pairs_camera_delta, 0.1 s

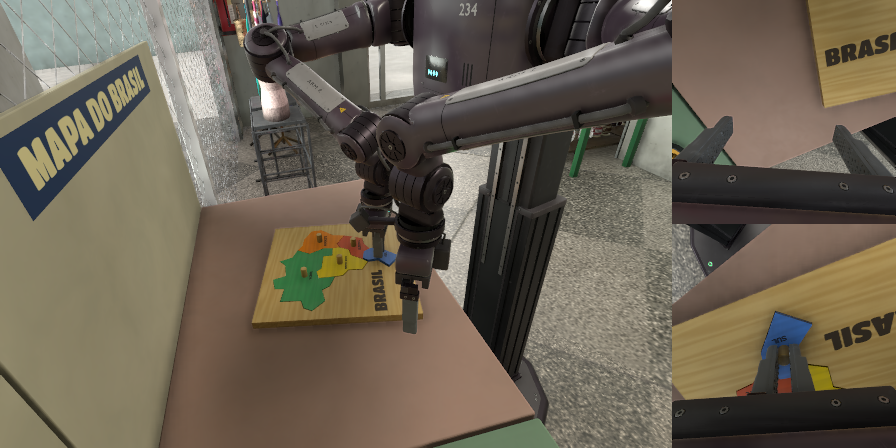R 99 59 864, 9 84 54, -27 54 -80, 11. L 130 120 608, 9 84 54, 33 -54 78, 110. Base. Camera 1382, -9 -84 -54

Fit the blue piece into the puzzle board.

R: position x=+1 y=+4 z=+2 rotation rx=+0.1 ry=+0.0 rz=+0.0 grip=+24 | L: position x=+0 y=+0 z=+0 | base forward=+0 left=+0 turn_left=+0.0
